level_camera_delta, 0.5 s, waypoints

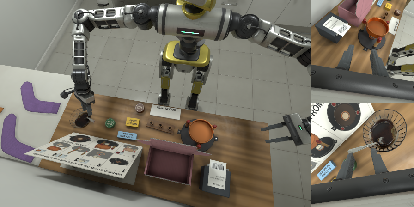R -412 762 301, -17 87 -46, -77 18 61, 38. L 412 661 137, -80 59 -9, -11 0 99, 38. Base. Camera 889, -6 91 40, 100 6 0

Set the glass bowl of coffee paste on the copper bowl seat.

R376514540501516495500 L500500500 B500500500
